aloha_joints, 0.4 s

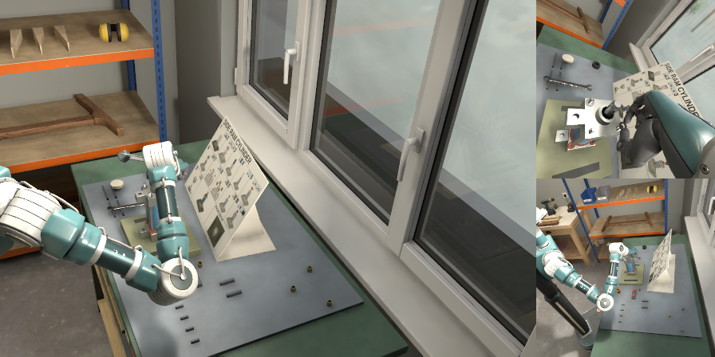R joints 30 46 -15 121 49 -87 19, 522 -204 1000, 8 3 -100, 96 28 9, 3, tips 17 34 106, 19 58 109, 6 45 63, -10 43 56, -22 41 51. Torso joints 702. Base. Camera -576 -924 1920, 78 29 -56, 39 -92 6
[0.521, 0.804, -0.254, 2.116, 0.856, -1.515, 0.334, 0.03, 0.017, 0.034, 0.106, 0.019, 0.058, 0.109, 0.006, 0.045, 0.063, -0.010, 0.043, 0.056, -0.022, 0.041, 0.051, 0.702, 0.000, 0.000, 0.000]

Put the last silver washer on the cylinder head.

[0.506, 0.805, -0.254, 2.115, 0.849, -1.501, 0.331, 0.00, 0.019, 0.040, 0.103, 0.020, 0.051, 0.104, 0.006, 0.045, 0.063, -0.010, 0.043, 0.056, -0.022, 0.042, 0.050, 0.702, 0.000, 0.000, 0.000]
